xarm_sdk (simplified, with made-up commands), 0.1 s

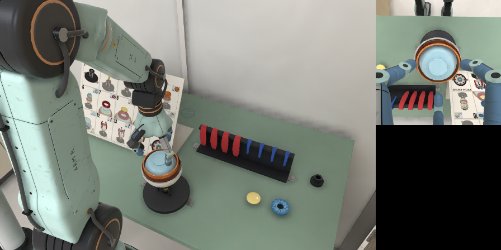R 280 67 1005, 0 0 -100, 40 92 0, 83, tips 0 -50 146, 43 25 147, -43 25 147. Base. Camera -131 -340 1646, 58 42 -70, 54 -84 -6
arm.set_servo_cartesian([279.6, 66.7, 1005.0, -179.9, 0.0, 156.4])
arm.set_gripper_position(499)
arm.move_thumb(0.0, -50.1, 146.4)
arm.move_index(43.0, 24.9, 146.5)
arm.move_middle(-42.7, 24.8, 146.6)
base.move(0.0, 0.0, 0.0)

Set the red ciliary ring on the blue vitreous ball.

arm.set_servo_cartesian([279.8, 67.2, 1004.9, -179.8, 0.0, 156.4])
arm.set_gripper_position(505)
arm.move_thumb(0.0, -50.2, 146.1)
arm.move_index(43.5, 25.4, 146.5)
arm.move_middle(-43.4, 25.1, 146.6)
base.move(2.1, 8.3, 0.2)
